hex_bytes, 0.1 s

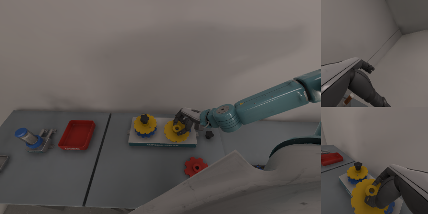R 70 542 327, -47 87 -16, -32 1 95, 19, tips 15 22 124, 15 66 125, 7 45 63. L -493 405 50, -12 -13 98, 94 29 15, 96, tips 15 12 123, 21 -106 124, 4 -106 125. Base. Head -28 51. Camera 1547, 0 78 63, 100 0 0

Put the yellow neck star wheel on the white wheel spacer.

7C285E7D473E804969F6A800800800800800800800800800800800800800800800000800800800800800800800800800800800800800800
